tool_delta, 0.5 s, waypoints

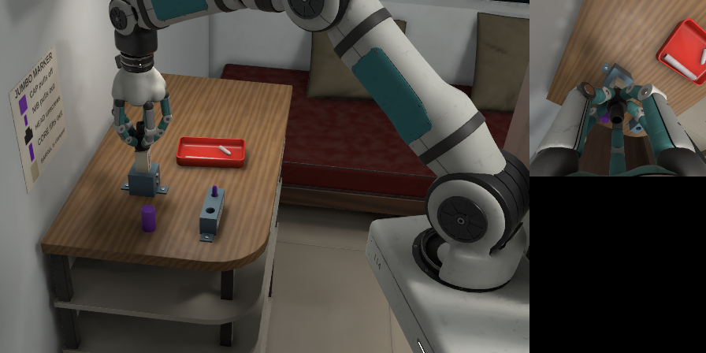R -208 684 1118, 0 100 0, 91 0 -43, 24, tips 0 -21 146, 19 -6 146, 11 16 147, -12 16 146, -20 -6 146. Camera 813, 3 57 82, 100 -5 0

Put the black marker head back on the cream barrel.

R500500501500500501505t500497500i503500500m501502500r499503500l497499500
